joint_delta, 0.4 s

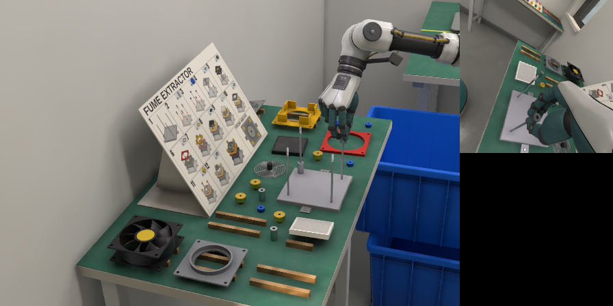R joints 7 47 100 81 -81 -50, 416 -353 140, -3 7 -100, 50 86 4, 7, tips 15 35 124, 24 56 125, 7 58 125, -10 43 56, -22 42 51. Torso joints 438. Base. Camera 483 1024 893, 13 -85 -50, -99 -12 -6

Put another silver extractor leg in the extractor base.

R633386252454345425493t502510497i498493498m499495498r500500500l500500500 B500500500
